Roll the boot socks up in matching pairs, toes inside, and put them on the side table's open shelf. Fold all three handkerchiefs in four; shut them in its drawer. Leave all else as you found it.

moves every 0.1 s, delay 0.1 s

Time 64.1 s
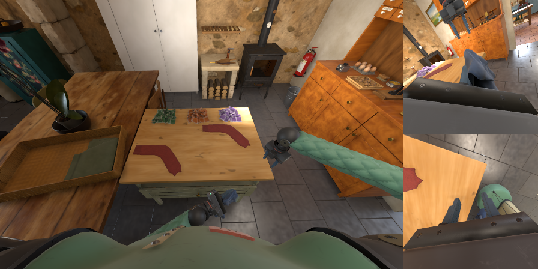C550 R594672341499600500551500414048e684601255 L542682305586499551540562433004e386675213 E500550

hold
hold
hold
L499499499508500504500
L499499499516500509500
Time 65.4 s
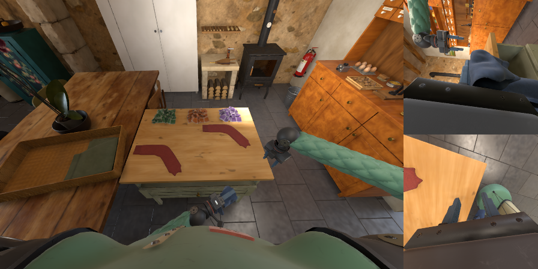C550 R594672341499600500551500414048e684601255 L542682305586499551486596525004e387675212 E500550

L499499499536500521500
L499499499536499521500
L499499499536499521500
L499499499536500521500
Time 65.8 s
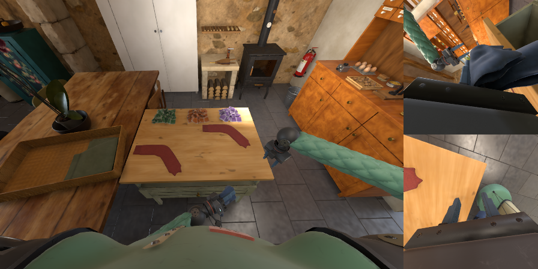C550 R594672341499600500551500414048e684601255 L542682305586499551463567565004e387675211 E500550

L499498499534500520500
L499498499532499519500e503501499
L499500499533499519500
L499500499534500520500
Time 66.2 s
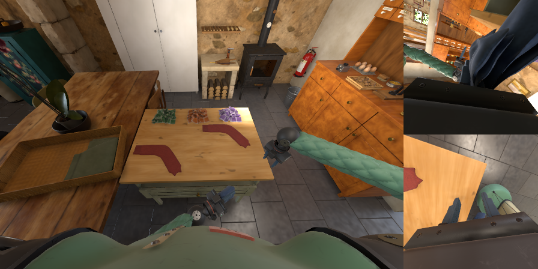C550 R594672341499600500551500414048e684601255 L542682305586499551450514585004e388675211 E500550

L498500500535500521500
L499499498536500522500
L499499498536500522500
L499499499536499521500
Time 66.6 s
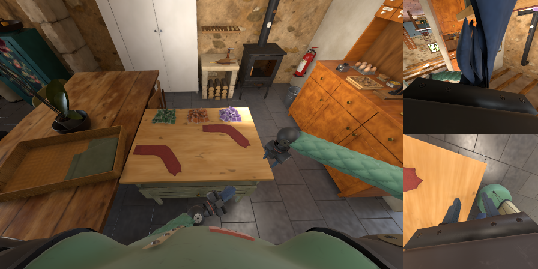C550 R594672341499600500551500414048e684601255 L542682305586499550455454577004e386675213 E500550

L499499500536499521500
L499499500535500521500
L499499499536500521500
L499499499536500521500
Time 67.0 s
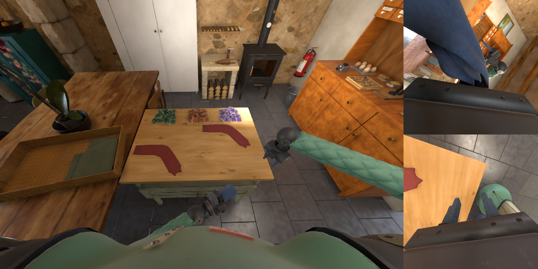C550 R594673341499600500551500414048e684601255 L542682305586499551480408532004e386675213 E500550

L499499499537499522500
L499499499536499521500
L499498499535500521500
L499499499536500521500
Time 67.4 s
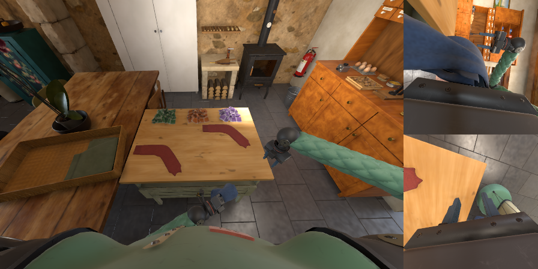C550 R594672341499600500551500414048e684601255 L542682305586499551511403479004e386675213 E500550

L499499499531500518500
L499499499523500513500
L499498499513499508500
hold
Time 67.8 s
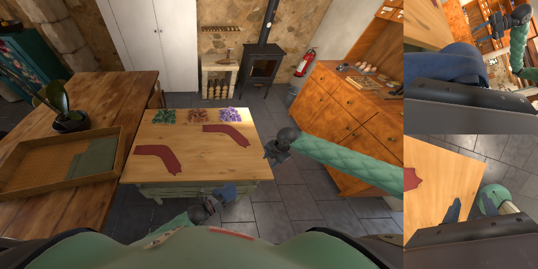C550 R594673341499600500551500414048e684601255 L542682305586499551530421447004e386675213 E500550

L499499499501500501500
hold
hold
hold
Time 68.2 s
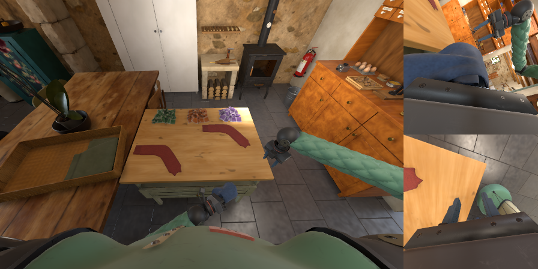C550 R594672341499600500551500414048e684601255 L542683305586499551531421446004e386675213 E500550

hold
hold
hold
hold
hold
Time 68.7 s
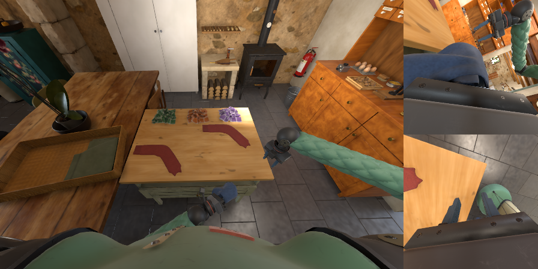C550 R594672341499600500551500414048e684601255 L542683305586499551531421447004e386675213 E500550

hold
L500499499508500504500
L500498499516500509500
L499498499525500515500
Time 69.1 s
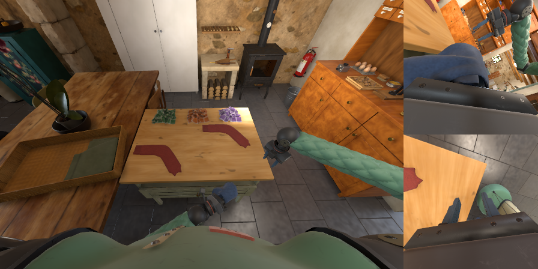C550 R594672341499600500551500414048e684601255 L542683305586499551534427441004e386675213 E500550

L499499499532499519500
L499499499535499520500
L499499499535500521500
L499499499535500521500
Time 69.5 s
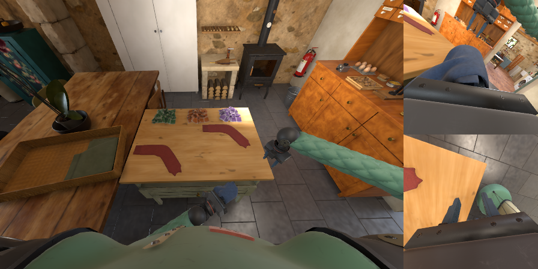C550 R594672341499600500551500414048e684601255 L542682305586499551549480415004e386675213 E500550

L499499499536499521500
L499499499536499521500
L499499499535499521500
L499498499535500521500
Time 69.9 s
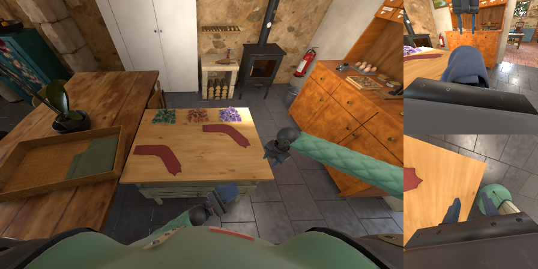C550 R594672341499600500551500414048e684601255 L542683305586499551547540421004e387675212 E500550

L499498499535500521500
L499499499535500520500
L499499499535499520500
L499499499535499520500
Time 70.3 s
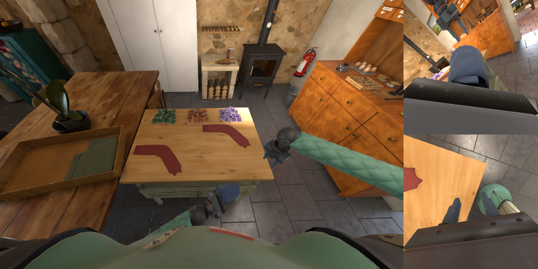C550 R594673341499600500551500414048e684601255 L542683305586499550530581450004e386675213 E500550

L499499499533499520500
L499499499527500516500
L499499499520500512500
L499499500511500506500
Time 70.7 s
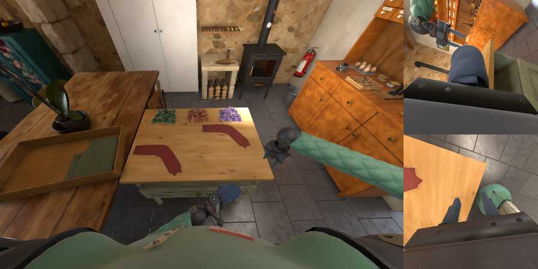C550 R594672341499600500551500414048e684601255 L542683305586499551504600495004e386675213 E500550

hold
hold
hold
hold
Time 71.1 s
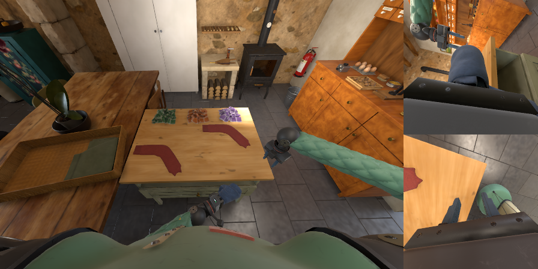C550 R594672341499600500551500414048e684601255 L542683306586499551503600497004e387675212 E500550

hold
hold
hold
hold
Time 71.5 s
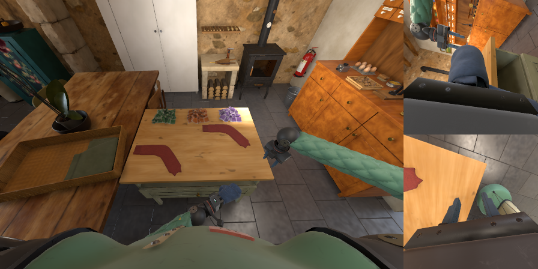C550 R594672341499600500551500414048e684601255 L542683306586499551503600497004e387675212 E500550

hold
hold
hold
hold
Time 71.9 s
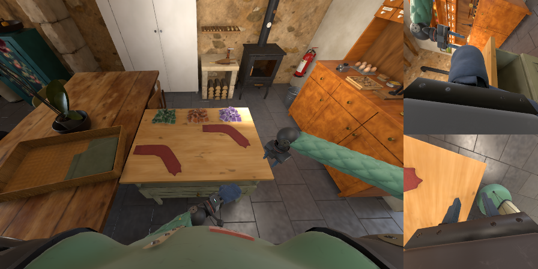C550 R594672341499600500551500414048e684601255 L542683306586499551503600497004e387675212 E500550

hold
hold
hold
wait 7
L499499499507500505500
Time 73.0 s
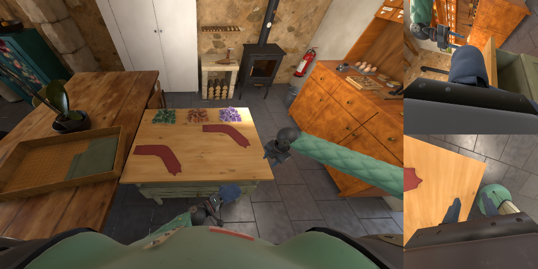C550 R594672341499600500551500414048e684601255 L542683306586499551503600497004e387675212 E500550

L499499499515500509500
L499498499524500514500
L500498498530499517500
L500499499532499519500
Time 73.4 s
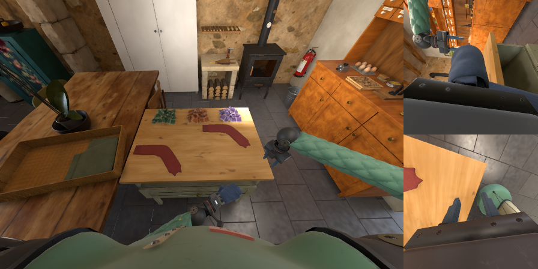C550 R594672341499600500551500414048e684601255 L542682306586499551487596524004e386675213 E500550

L499499499532500519500
L498499499533500519500
L499499499532500519500
L500499499530500518500
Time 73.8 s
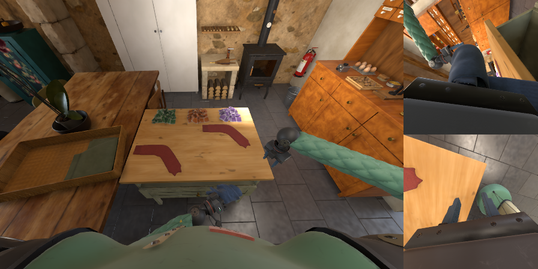C550 R594673341499600500551500414048e684601255 L542683305586499551463568564004e386675214 E500550

L499499500529500517500e483496538
L499499498529500516500e483495540
L498500499531500518500e486495534
L499500499532500519500
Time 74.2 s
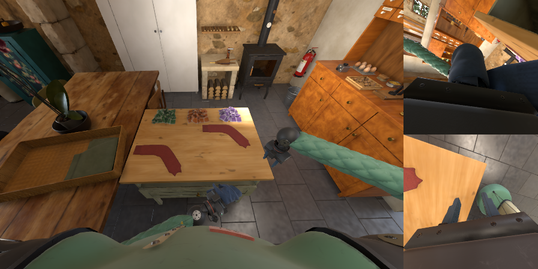C550 R594673341499600500551500414048e684601255 L542682305586499551451522584004e379673228 E500550

L499499499532500519500
L499499498533500519500
L499499499532499519500
L499499499529499517500
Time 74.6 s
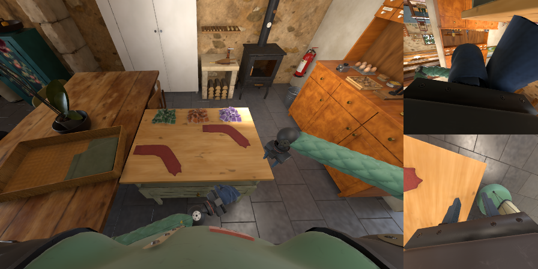C550 R594673341499600500551500414048e684601255 L542683305586499551451474583004e377672233 E500550

L499499499522500513500
L499499499514500508500
L499499499
hold
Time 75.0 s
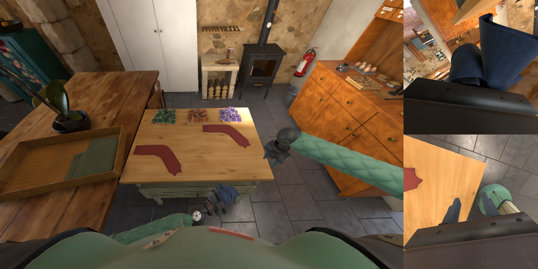C550 R594673341499600500551500414048e684601255 L542682305586499551459439568004e376672235 E500550

hold
hold
hold
hold
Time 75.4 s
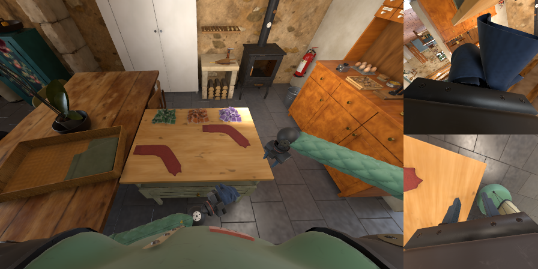C550 R594673341499600500551500414048e684601255 L542683305586499551459439568004e376672235 E500550

L498500500
hold
hold
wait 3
L500503499500499501500
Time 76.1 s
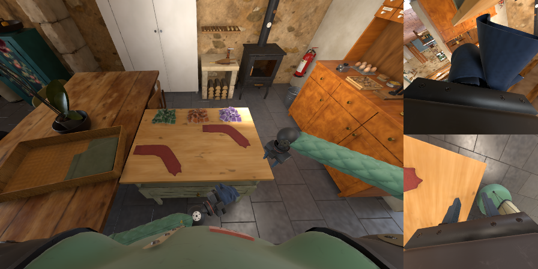C550 R594673341499600500551500414048e684601255 L542683305586499551459439568004e376672235 E500550

L500507500
L500514502499497503500e506503501
L500521504497494504500e508504502
L501527505496493505500e511506501
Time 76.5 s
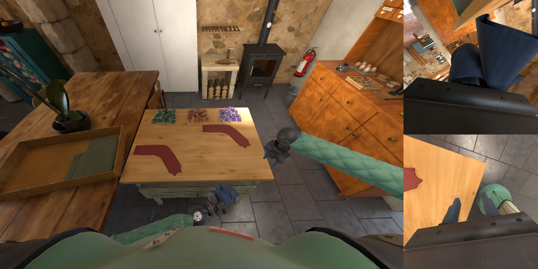C550 R594673341499600500551500414048e684601255 L542689307583503555458439567004e378673235 E500550

L501531505496492506500e513507501
L500533506496491506500
L500534506496491506500
L501533506496491506500
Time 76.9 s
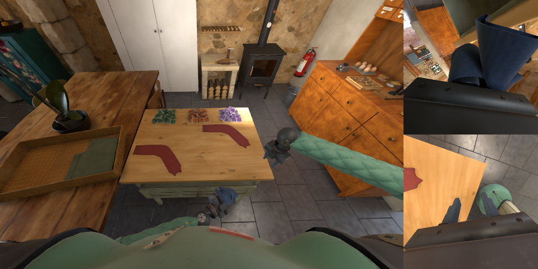C550 R594672341499600500551500414048e684601255 L543703310575514564455439566004e384676233 E500550

L500532506496490505500
L500533507495490505500
L500532508495490504500
L501532509496490504500
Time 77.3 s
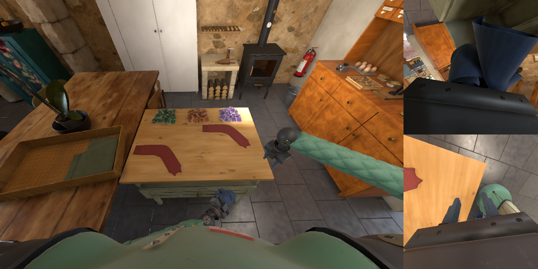C550 R594672341499600500551500414048e684601255 L543718313564523573450441563004e392679230 E500550

L500532508496490504500
L500531508496490504500
R499498499 L500531509496491503500
L498529511497493502500
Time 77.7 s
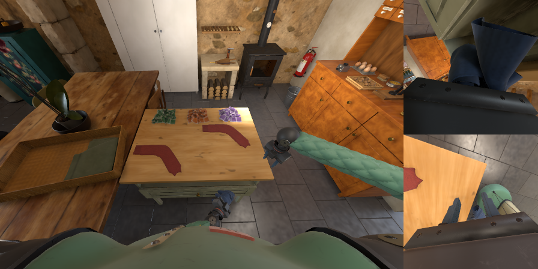C550 R594672341499600500551500414048e684601255 L544732317552531579445442559004e403682226 E500550

L497528513498494502500
L496527515
L496526515499498501500
L495523515
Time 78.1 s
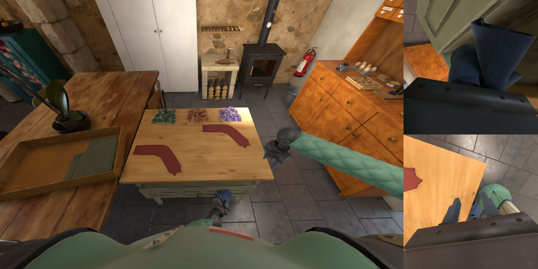C550 R594672341499600500551500414048e684601255 L542744324547534581443442557004e408684229 E500550

L496518512
L496512509
L498506505
L499502502
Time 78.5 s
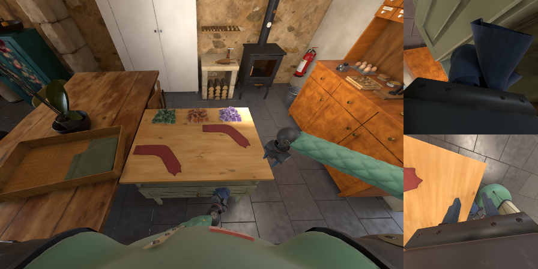C550 R594672341499600500551500414048e684601255 L541751328547534581442442558004e410684232 E500550

L499500500
L499499499
hold
hold
hold
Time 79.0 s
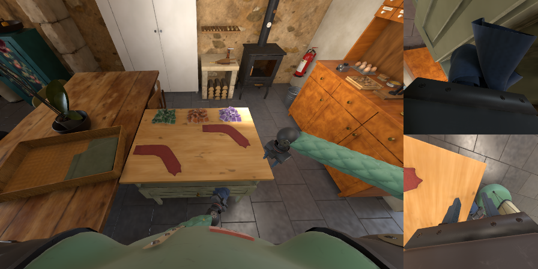C550 R594672341499600500551500414048e684601255 L541751328547534581443442558004e411684232 E500550

hold
L499499500500499498500
L498499500498498496500
L497499501496497493500
L497499503495496491500
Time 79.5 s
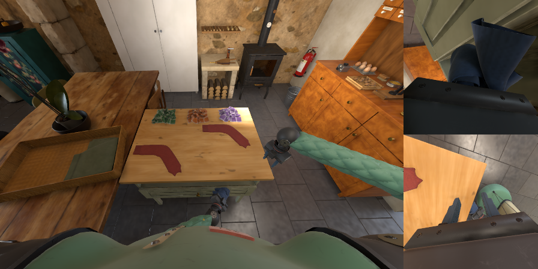C550 R594672341499600500551500414048e684601255 L541751328547534581438447558004e411684231 E500550

L496499504494494488500
L495499504492493486500
L494500503492493485500
L495500504492494484500
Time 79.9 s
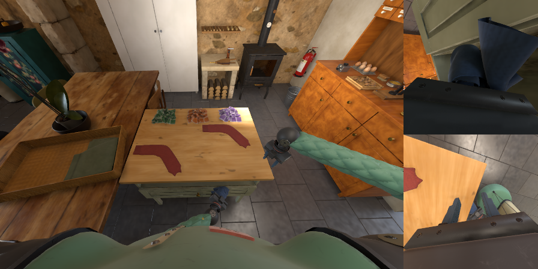C550 R594672341499600500551500414048e684601255 L539751330546534582425467557004e411684229 E500550

L495500504492494484500
L495500504492493485500
L495500503492493485500
L495499504492494485500
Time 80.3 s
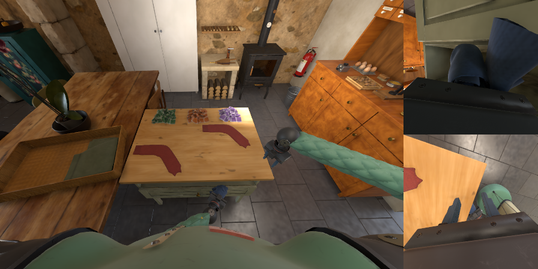C550 R594672341499600500551500414048e684601255 L537752332546534582415489552004e412685228 E500550

L496499504491494485500
L495500504492494486500
L495500504493494487500
L494500505493494487500
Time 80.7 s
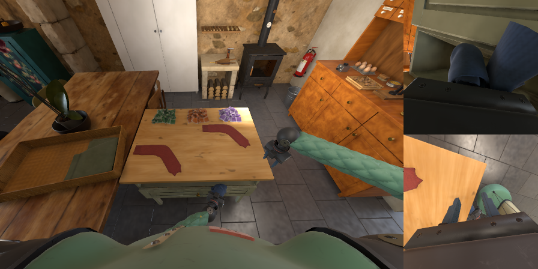C550 R594672341499600500551500414048e684601255 L535752334546534582411517543004e412685226 E500550

L493500506494495489500
L491500508495497492500
L490500510497498495500
L489499511498499496500
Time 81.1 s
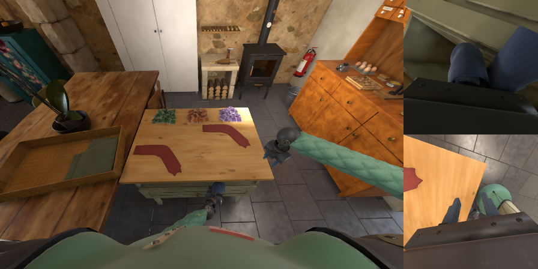C550 R594672341499600500551500414048e684601255 L532753337546534582412530537004e412685226 E500550

L488500511
L487500513
L487500513
L487499513
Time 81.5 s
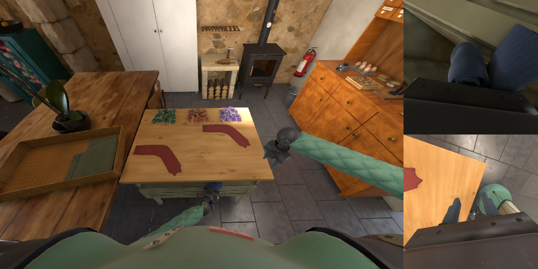C550 R594672341499600500551500414048e684601255 L528753343546534582413532536004e410684229 E500550

L488499513
L488500513
L489500511
L490499509
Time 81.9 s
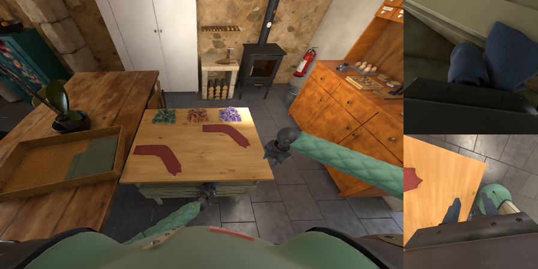C550 R594672341499600500551500414048e684601255 L522754349546534582413532536004e407683232 E500550

L493499507
L495499504
hold
hold
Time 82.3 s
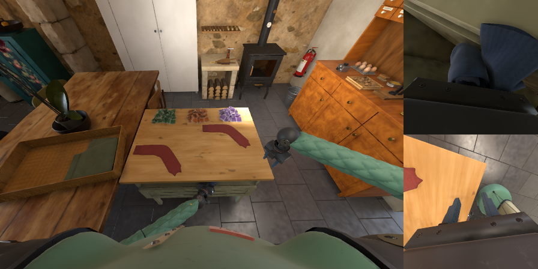C550 R594672341499600500551500414048e684601255 L520754351546534582413532536004e405683234 E500550

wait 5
L499499500
L498499501
L496499502
L495499502
L495499503
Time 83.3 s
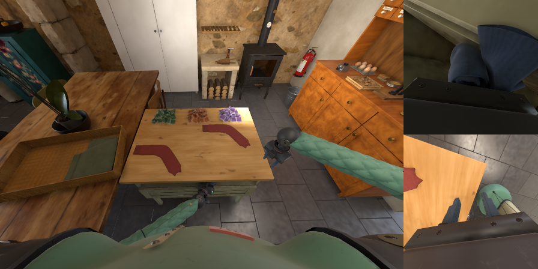C550 R594672341499600500551500414048e684601255 L520754352546534582413532536004e405683234 E500550

L495499503
L495499503
L495499503
L495499503
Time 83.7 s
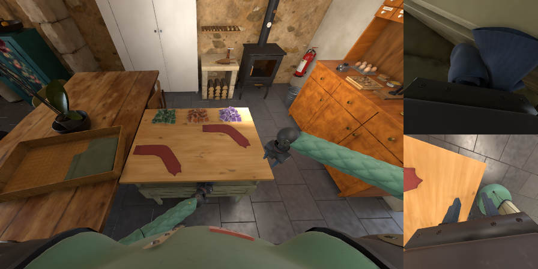C550 R594672341499600500551500414048e684601255 L517754354546534582413532536004e404683235 E500550

L495499502
L495499502
L495499503
L495499503
